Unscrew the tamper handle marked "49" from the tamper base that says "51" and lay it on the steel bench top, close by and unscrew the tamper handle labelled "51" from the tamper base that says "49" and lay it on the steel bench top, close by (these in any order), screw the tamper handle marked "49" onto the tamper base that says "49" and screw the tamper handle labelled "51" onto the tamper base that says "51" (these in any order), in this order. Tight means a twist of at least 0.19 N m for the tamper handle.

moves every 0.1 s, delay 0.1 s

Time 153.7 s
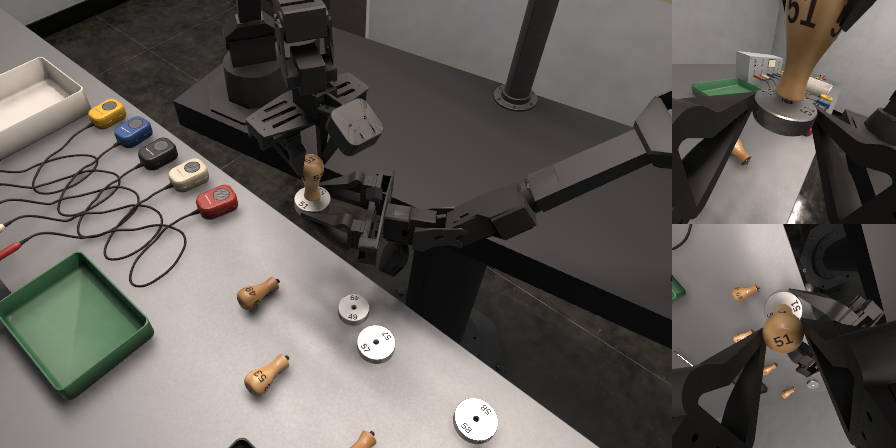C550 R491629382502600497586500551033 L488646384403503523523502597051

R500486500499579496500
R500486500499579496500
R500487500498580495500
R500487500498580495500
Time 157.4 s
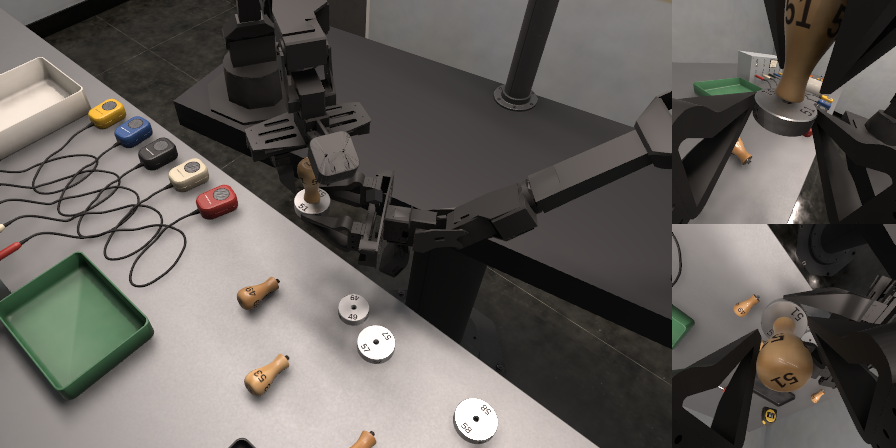C550 R490637381501600497589500546045 L488645383403503522522501597051

R499481501493421503500
R499481501494421503500
R499480501494421503500
R499480501494421503500
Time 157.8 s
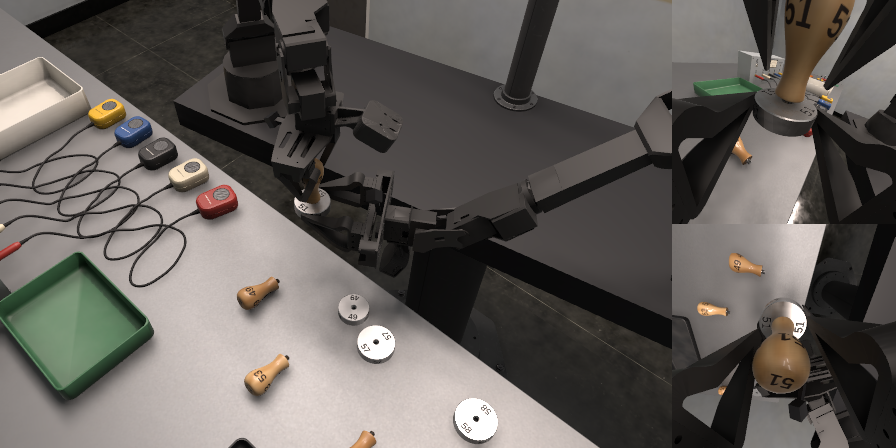C550 R490637381501600497509503600045 L488645383403503522522501597051

R499480501494422503500
R499480501494422503500
R499481501494421503500
R499480501494421503500
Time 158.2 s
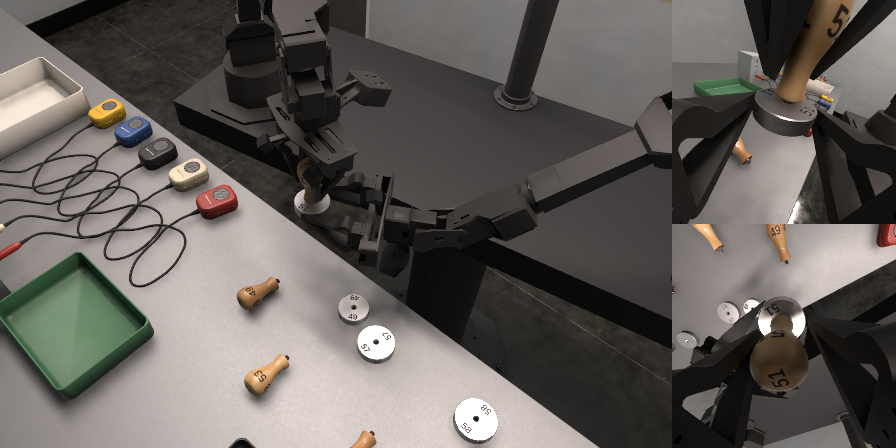C550 R490637381501600497437503578045 L488646383403503522522501597051

R499480501494425502500
R499480501494446501500
R499480501495470500500
hold
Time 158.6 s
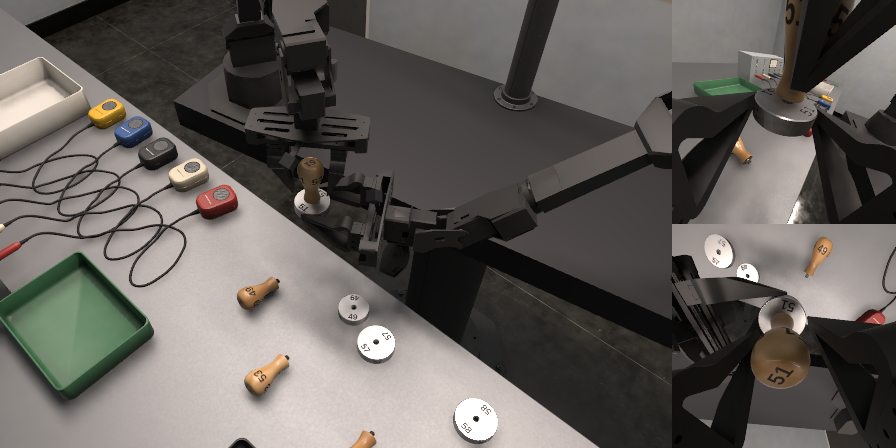C550 R490637381501600497400501501045 L488646383403503522522501597051

hold
R499480501495499498460
R499480501495499498460
R499480501495500498467
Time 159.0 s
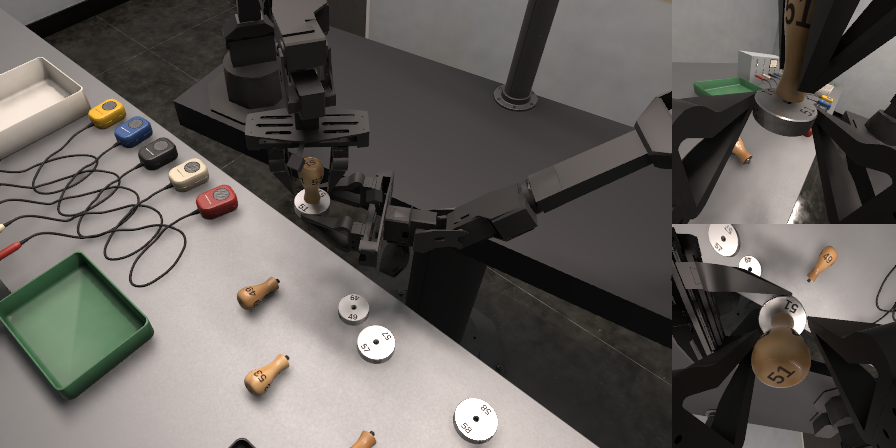C550 R490637381501600497400501496026 L488646383403503522522501597051

hold
R499481501495504498500
R499485501496525498500
R500488501498549497500
R500489501498569496500
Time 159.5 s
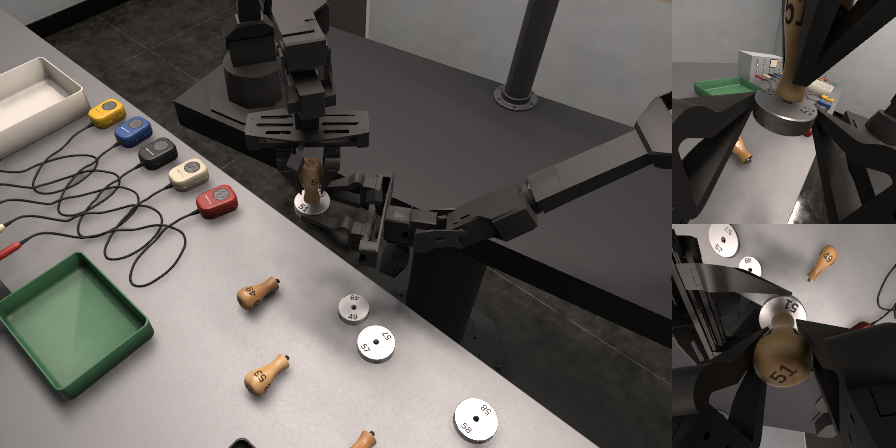C550 R490637381502600497400502502025 L488646383403503522522501597051

R499488501499577496500
R498488501499579496500
R498488501499580496500
R497488501499580496500
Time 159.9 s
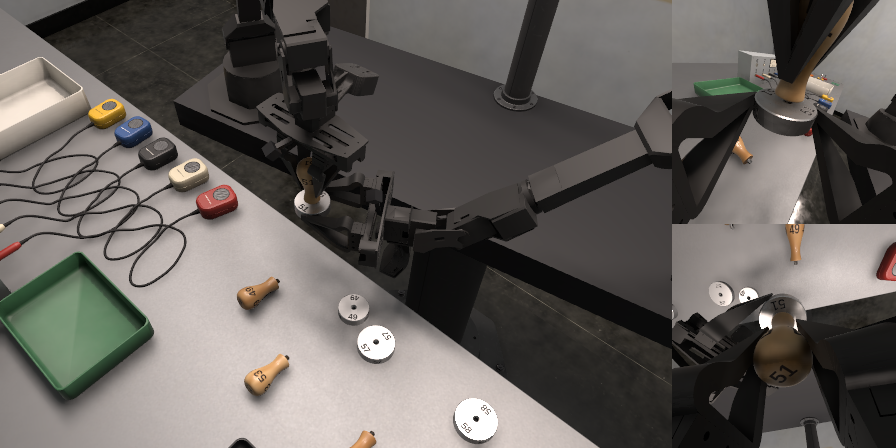C550 R491637381502600497440504580025 L488646383403503523523501597051

R497488501499580496500
R497488501499580496500
R498488501499580496500
R498488501499580496500
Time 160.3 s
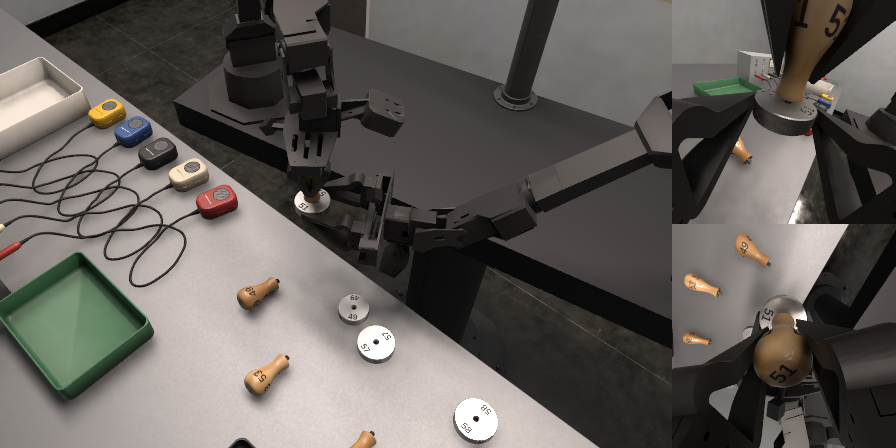C550 R491637381502600497525503597025 L488646383403503523523503597051

R498488501499580496500
R498488501499580496500
R499488501499580496500
R499488500499580496500
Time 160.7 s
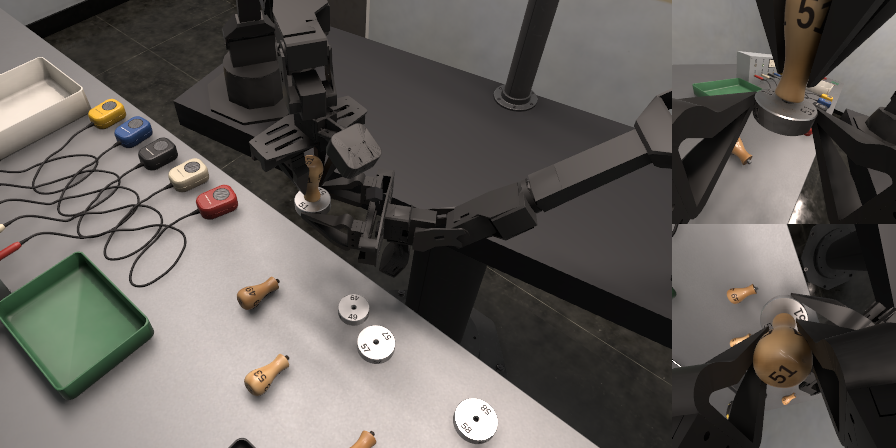C550 R491637381502600497591500541025 L488646384403503523523503597051

R499488500499579496500
R500488500499579496500
R500488500499579495500
R500488499499579495500
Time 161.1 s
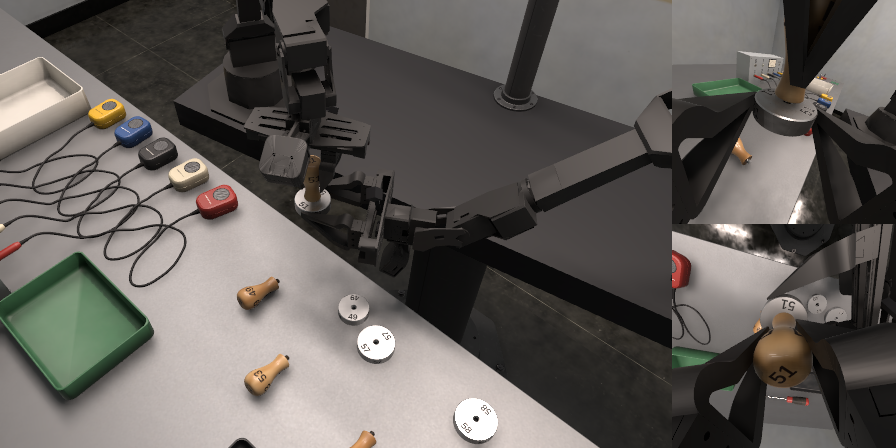C550 R490637381501600497589497455025 L488646384403503523523503597051

R501488499499579495500
R502488499499579495500
R502488499498579495500
R502488499498579495500
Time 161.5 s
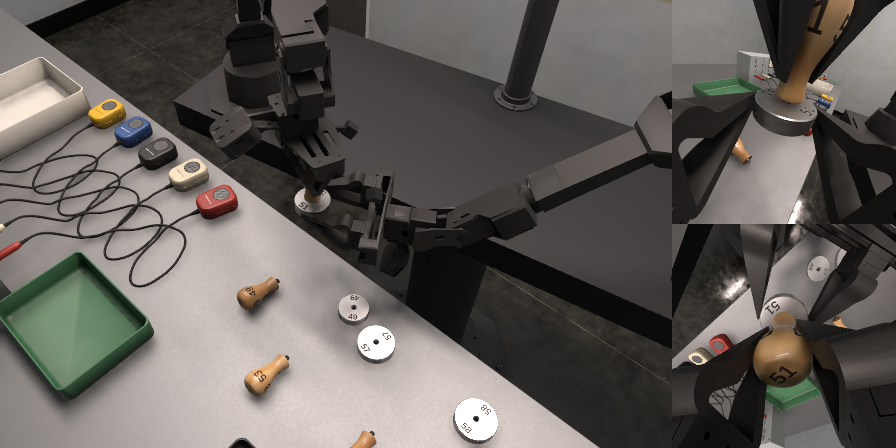C550 R490637381501600497521497402025 L488646383403503523523502597051

R503487499498580495500
R503487499498579495500
R502487499498575495500
R502487499497554496500
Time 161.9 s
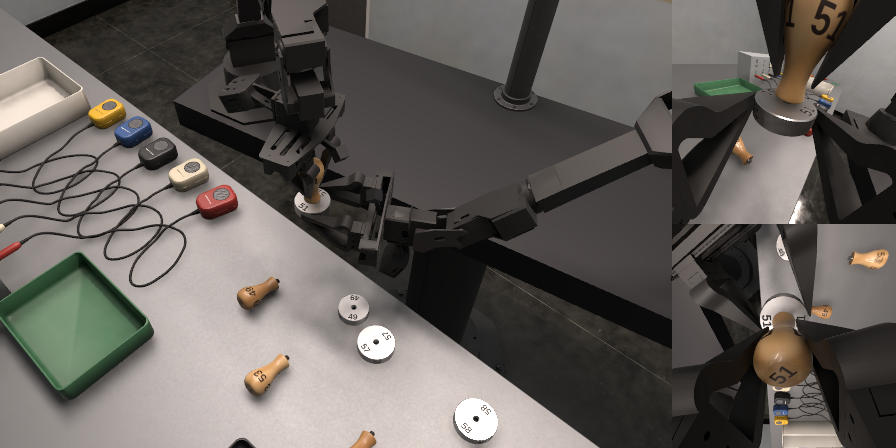C550 R490637381501600497437498422025 L488645383403503523523502597051

hold
R501487499496512498500
R501487499
hold
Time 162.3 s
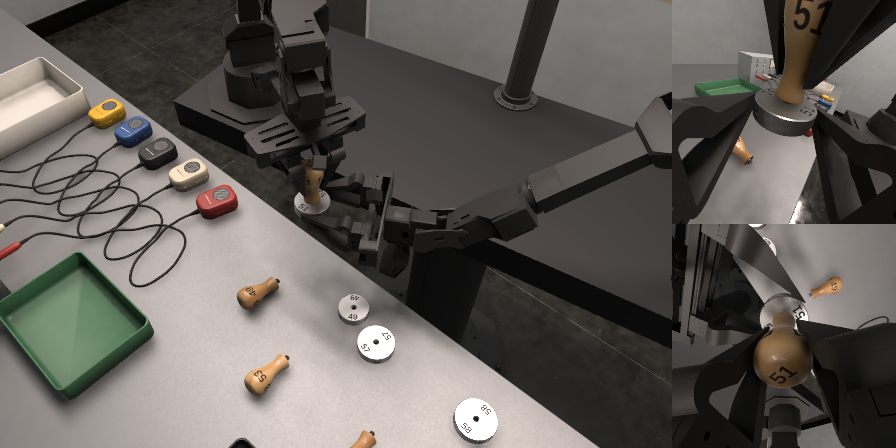C550 R490637381502600497414500450025 L488645383403503522522502597051

R501487500497501499512
hold
hold
hold
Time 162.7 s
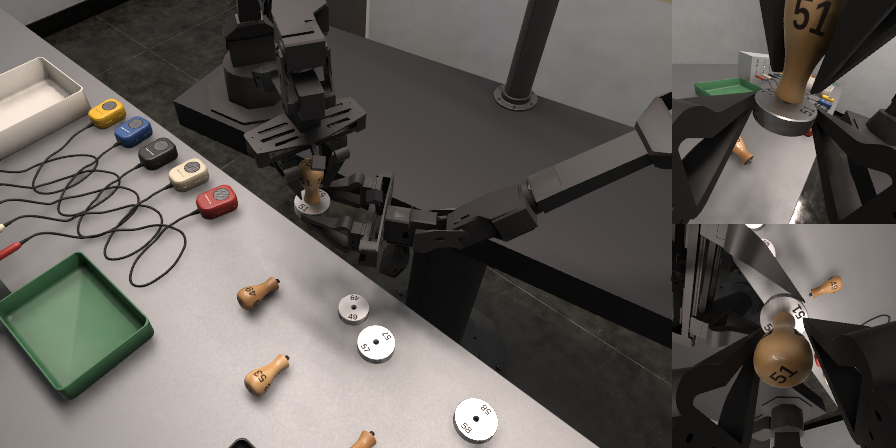C550 R490637381502600497413500450037 L488645383403503522522501597051

R501487499497496499500
R501490499497475500500
R501492498497450501500
R502492498497431502500
R502492498497424503500
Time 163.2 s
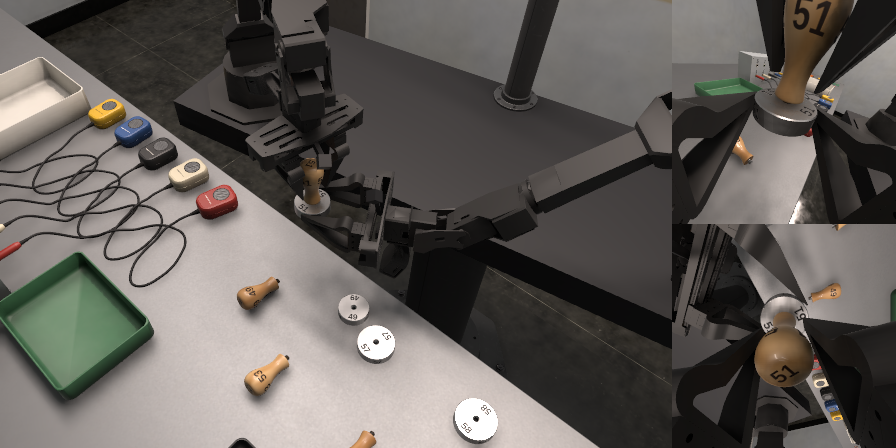C550 R490637381502600497426499433037 L488645383403503522522501597051

R502493498497422503500
R503493499497421503500
R503493499497420503500
R503493499497420503500
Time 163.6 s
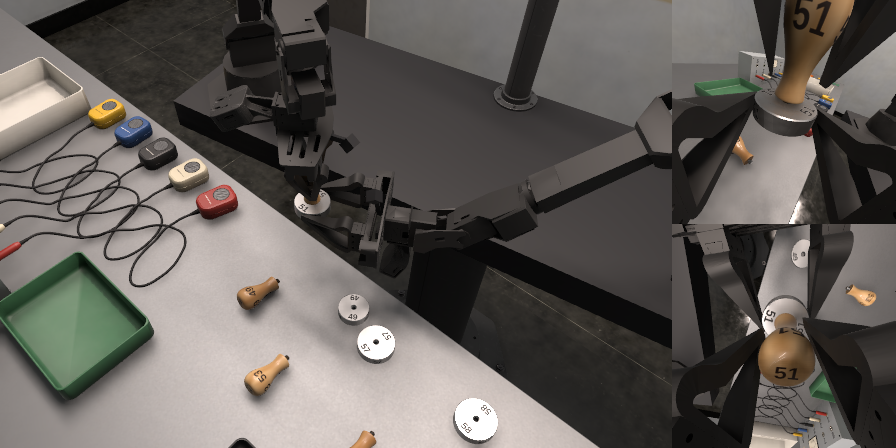C550 R491637381502600496514496401037 L488646383403503522522501597051

R502493499497420503500
R502493499497420503500
R501494499497420503500
R501494499497420503500
